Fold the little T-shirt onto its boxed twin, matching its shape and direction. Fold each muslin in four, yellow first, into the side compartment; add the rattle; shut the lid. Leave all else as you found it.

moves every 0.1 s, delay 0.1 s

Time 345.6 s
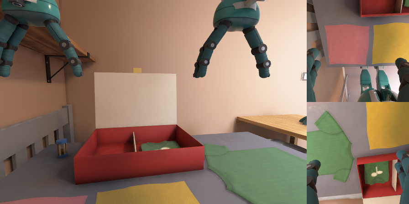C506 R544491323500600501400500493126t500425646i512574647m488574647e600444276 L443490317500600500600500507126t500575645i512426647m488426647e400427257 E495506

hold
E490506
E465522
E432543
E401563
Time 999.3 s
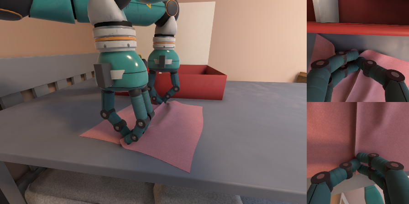C522 R488537304505600499593495464000t500496642i512505644m488505644e558466296 L506535349500600500599500484000t500505642i512493645m488495644e442477310 E508522

R504488498500497502500 L498489500
R504487498500496502500 L497487500i500513494
R504487498500496502500i500487494 L497487501
R503486498500496502500m500488494 L497486501
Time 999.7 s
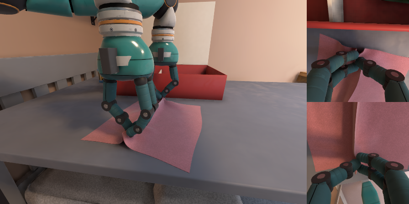C522 R490532303502600500595498469000t500496642i512505644m488505644e562464295 L505530349500600500599500485000t500504642i512493645m488495644e441475311 E508522

R503485498500496502500 L498485500
R504484498500496502500 L497484500500499501500
R504483498500497501500 L497483500
R504483498500497501500 L498483500500500501500
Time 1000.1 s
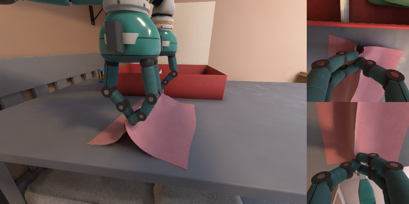C522 R492525302499600500597501475000t500496642i512505644m488505644e566460295 L504523349499600500599501485000t500504642i512493645m488495644e440471311 E508522

R503483498500497502500 L497483500501500502500
R503483498500497502500 L497483500
R503483498500497501500 L498483500501500501500
R502483498500497501500 L497484499500500501500
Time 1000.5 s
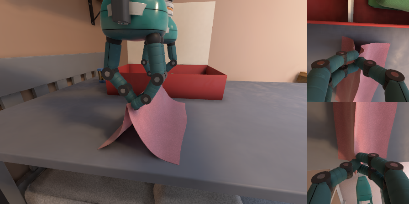C522 R493517301497600500598503479000t500496642i512505644m488505644e569456294 L502515349497600501599503485000t500504642i512493645m488495644e440467311 E508522

R502485498500498501500 L497484499500500502500
R502485499501498501500 L498485500501500502500
R502486499500498501500 L498486500
R501487499500498501500 L498487500501500501500
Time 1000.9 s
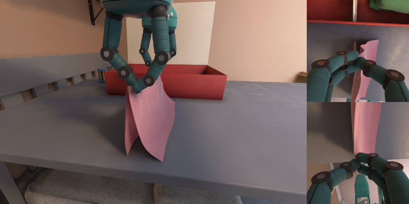C522 R494510301495600501598505482000t500496642i512505644m488505644e571453294 L501509348495600502599505485000t500504642i512493645m488495644e440463311 E508522

R501488499500498501500 L498488500
R501489499500498501500t500515491 L499489499500500501500
R501491499500499501500 L499491500500500501500
R500495500 L500495500
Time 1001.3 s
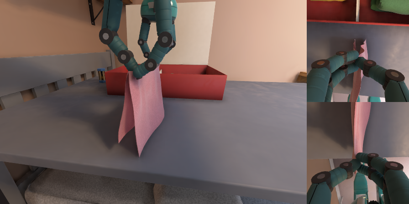C522 R494506300494600501599506485000t500496642i512505644m488505644e572451293 L501504348494600503599507485000t500504642i512493645m488495644e440460311 E508522

R500498500
L500500500
hold
hold
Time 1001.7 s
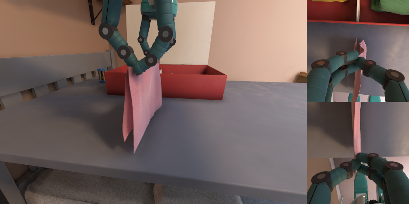C522 R494505300493600501599507485000t500496642i512505644m488505644e572451293 L501503348494600503599507485000t500504642i512493645m488495644e440460311 E508522

hold
hold
hold
hold
